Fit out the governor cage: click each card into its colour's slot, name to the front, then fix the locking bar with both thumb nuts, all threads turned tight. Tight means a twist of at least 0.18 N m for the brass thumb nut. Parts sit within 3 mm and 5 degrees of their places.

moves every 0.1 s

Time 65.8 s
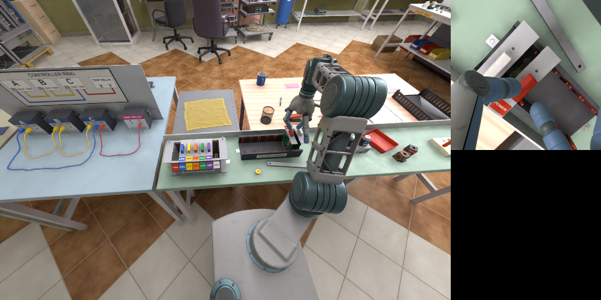C554 R582644389501599486400500491022t500480658i624500638m500520657r376500638e571561330

R499508500
R499516500t500505500m500495500
R499519500
R500517500t500505500
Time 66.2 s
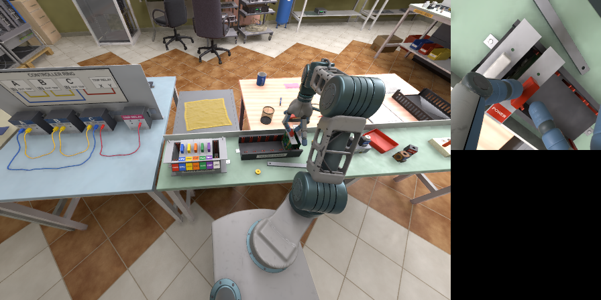C554 R582650389501599486400500491015t500483658i624500638m500517657r376500638e571562331

R500510500t500505500m500495500
R500504500t500505500m500495500
Rt500503500m500498500
Rt500511493i499500501m500483490r501500501
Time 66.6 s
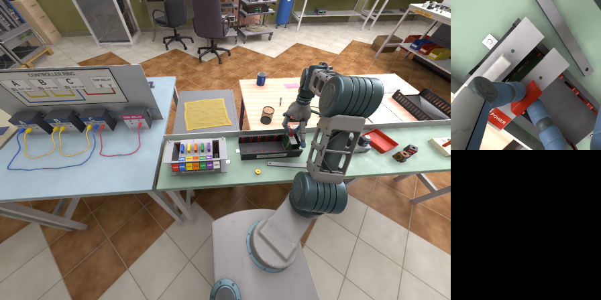C554 R582652390501599486400500491009t500487658i624500638m500515658r376500638e571563332

Rt500522485i496500504m500467476r504500504
Rt500529478i493500506m500457463r507500506
R500497500t500528479i493500506m500459464r507500506
R500488500i493500506m500458464r507500506
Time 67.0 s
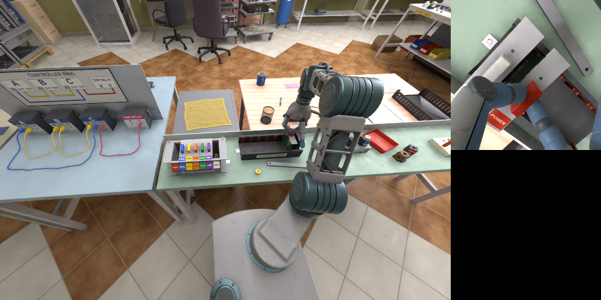C554 R582652389501599486400500491005t500489656i618500643m500513657r382500643e571563331

R500476500i493500505r507500505
R500461499502500500500i493500505r507500505
R500450497505500500500
R501445493513500501500i494500504r507500504e504483457
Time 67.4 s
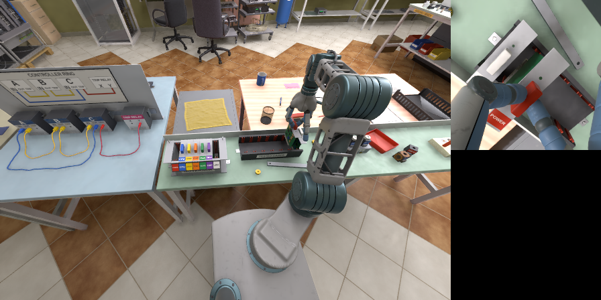C554 R582637389501599490400500491005t500489656i611500649m500513657r389500649e570559325

R501445489521500502500e508481438
R501449487524500502500t500527481i495500503r506500504
R497456489521501502500r506500503
R490468492515505503500
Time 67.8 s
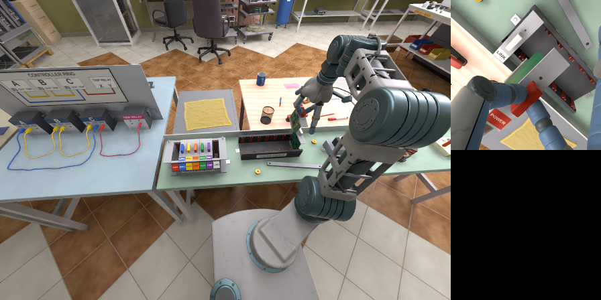C554 R582616386499598521400501492005t500489656i605500652m500513657r396500653e572552301

R484479492510510504500i498500501r502500501
R472489493505517506500i497500501r503500501
R460496493501524508500r504500502
R450500493499529510500i497500501
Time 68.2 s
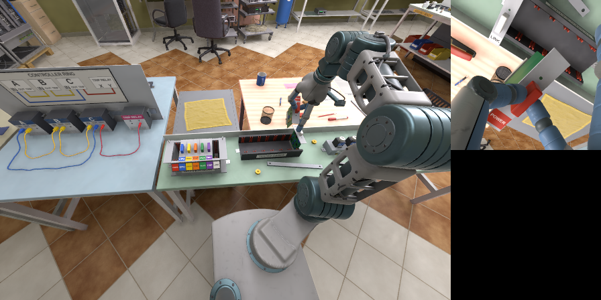C554 R570610382498595531402492516005t500489656i602500654m500513657r401500655e569552290

R445501491499533511500i495500502
R443500490499534511500
R443500491499534511500
R443500491499534512500e495501507
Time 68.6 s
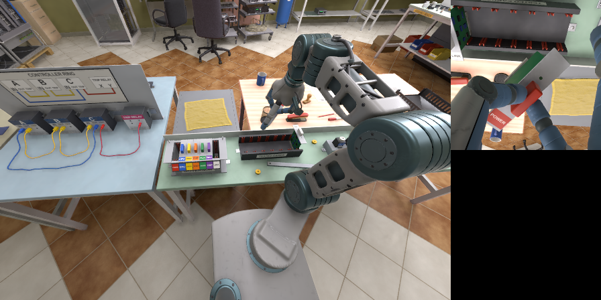C554 R546610378498595531424478561005t500489656i598500655m500513657r403500656e565553288

R443500491499534512500
R444500491499534512500
R443500491499534511500
R443500490499534511500
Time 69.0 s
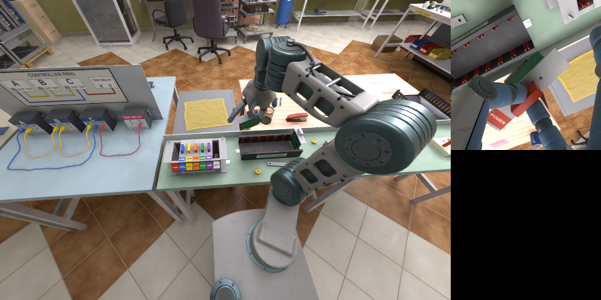C554 R522610374498595531468470590005t500489656i598500655m500513657r403500656e560553293

R443500489499534511500
R444500488499534511500
R444500488499533511500
R444500487499533511500m500458463
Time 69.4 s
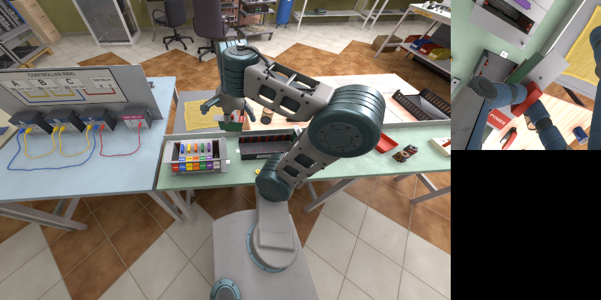C554 R498610368498595531520470593005t500489656i598500655m500513657r403500656e548553301

R444500487499534511500
R444501487499534511500
R444501486499534511500
R445500486499534511500
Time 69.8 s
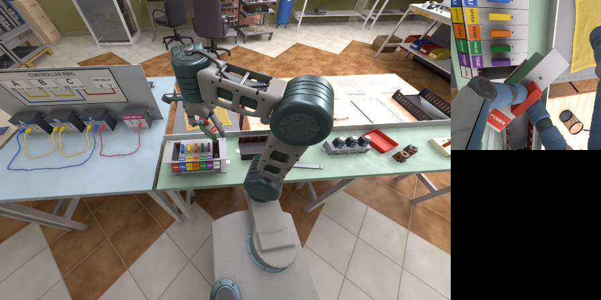C554 R474611362498595530567479571005t500489656i598500655m500513657r403500656e530552306

R445500486499534511500
R445500487499533511500
R448500488500531511500
R457500490500526509500
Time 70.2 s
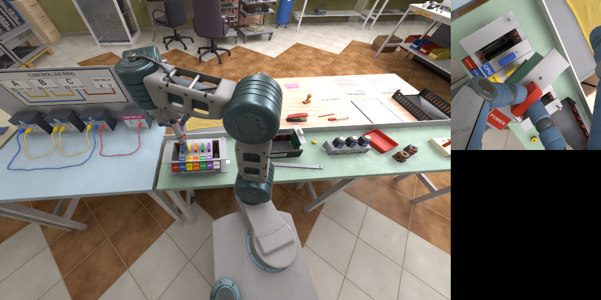C554 R451611356498596529595493530005t500489656i598500655m500513657r403500656e510553306

R468501494499520506500e466508503
R480507501495512503500
R490513509492506502500
R496516513491502501500
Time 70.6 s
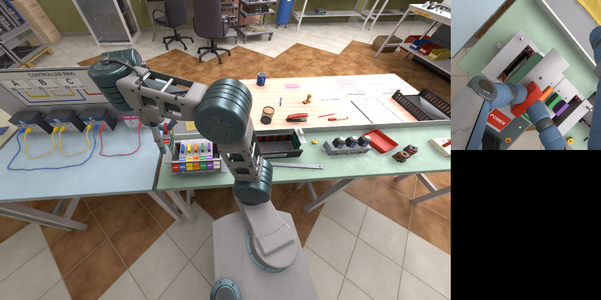C554 R440614355498597523600500509005t500489656i598500655m500513657r403500656e499556310

R500516513490500500500
R501510509
hold
hold
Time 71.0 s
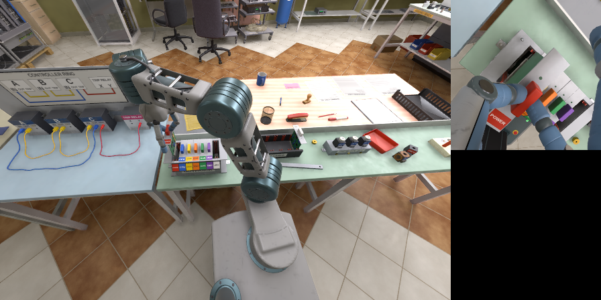C554 R440619359499599514600500509005t500489656i598500655m500513657r403500656e499559315

Rt500526482m500457462
hold
hold
hold
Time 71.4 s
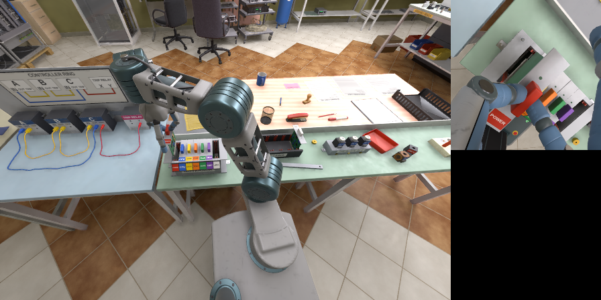C554 R440619359499599514600500509005t500489656i598500655m500513657r403500656e500559316

hold
hold
R500509499500501498500
R499519499500501497500
R499526500
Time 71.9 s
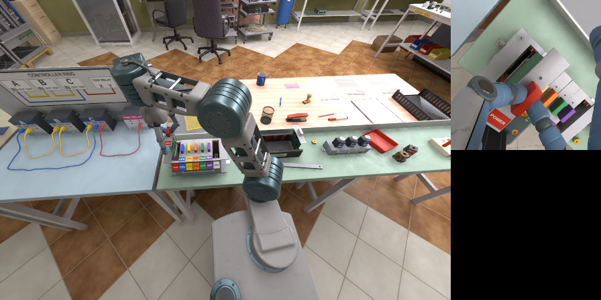C554 R440623359501599515600498508005t500489656i598500655m500513657r403500656e499560316

R500530500
R501536500
R500542499
R500539499
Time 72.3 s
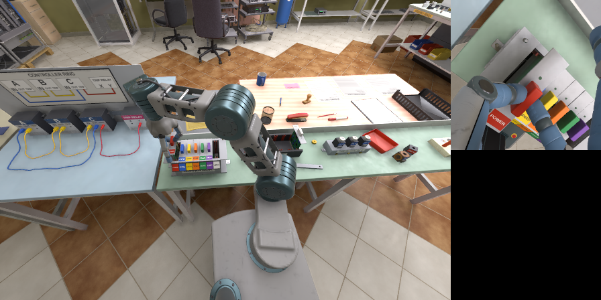C554 R440638359502599515600497508005t500489656i598500655m500513657r403500656e502565319

R501531500
R500523500
R500516500t500520487m500465473
Rt500507497m500487493
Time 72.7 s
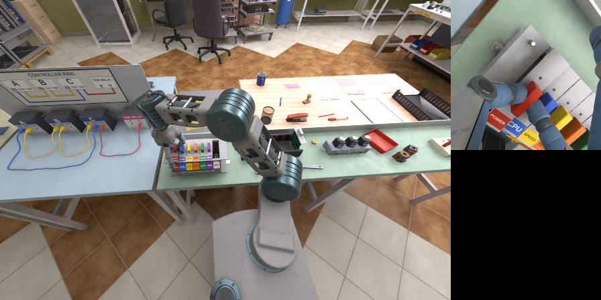C554 R440649358502599515600497508005t500489656i598500655m500513657r403500656e502568321

R501499500t500499500m500501500
R500492500t500497500m500503500
R500486501
R500489500
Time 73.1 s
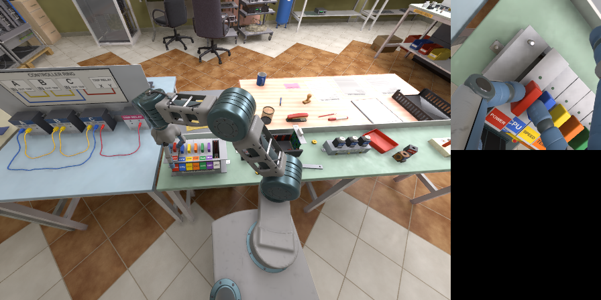C554 R440646358501599514600498509012t500485657i598500655m500516657r403500656e503567320

R500495500
Rt500498500i512500494m500501500r488500493
R500500500t500498501i515500492r485500491
Rt500498501i518500489m500502501r485500491
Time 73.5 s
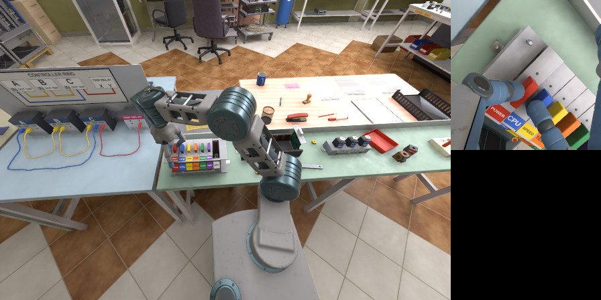C554 R440645359501599514600498508013t500484657i606500652m500516657r395500652e503567320

Ri514500490r486500491
Rt500499500i512500490r489500492
Ri508500493r490500492
Ri505500496
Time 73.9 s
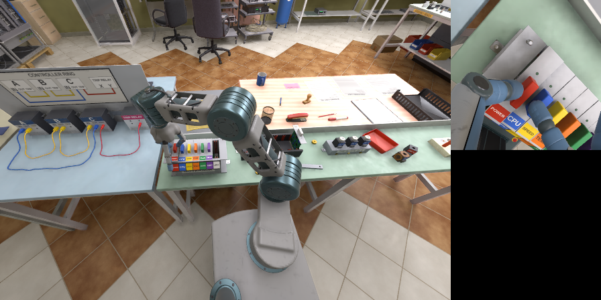C554 R440645359501599514600498508016t500482657i621500640m500518658r380500642e503567320

Ri503500498
Rr498500498
hold
Rt500504500m500495500
